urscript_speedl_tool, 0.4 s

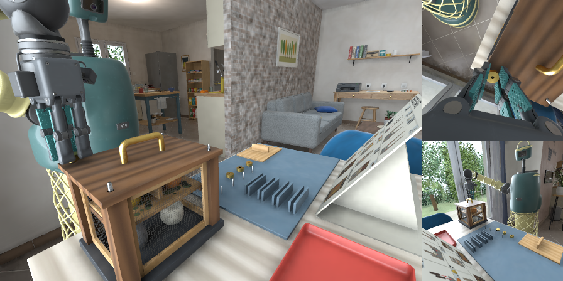R -255 110 338, 0 100 -1, 86 0 -51, 21. Base. Camera 328, -1 29 96, 100 3 0

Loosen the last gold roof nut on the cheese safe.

speedl(in_tool([0.000, 0.002, 0.000, 0.00, -0.01, -1.27]), a=5)
rq_move(228)
set_base([0.000, 0.000, 0.000])
